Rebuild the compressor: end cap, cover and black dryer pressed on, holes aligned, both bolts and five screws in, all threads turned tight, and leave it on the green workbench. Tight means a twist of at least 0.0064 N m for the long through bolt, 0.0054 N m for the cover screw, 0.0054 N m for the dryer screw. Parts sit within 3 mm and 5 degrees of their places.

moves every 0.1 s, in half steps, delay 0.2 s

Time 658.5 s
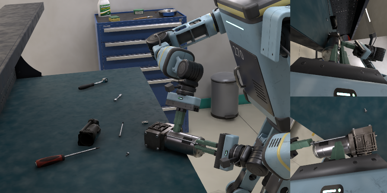C521 R521661579475590465419500558000e511605671 L538663561419499559524408531006e620618480

L501500503413498560500
L500502500445500537500
L498502499485500510510
L498504496533500476507
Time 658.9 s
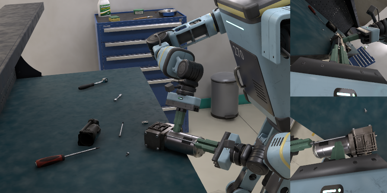C521 R521661579475590465419500558000e511605671 L539663562419499558554459574006e623619481

L496504495575502449500
L495504497591502438500
L497504498586502442500
L498502499555500463500
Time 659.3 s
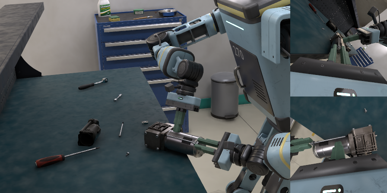C521 R521661579475590465419500558000e511605671 L538663561419499559541427554013e621618480

L498502499516500489486
L500500500466500522500
L500500500426498549500
L502500501409498562500
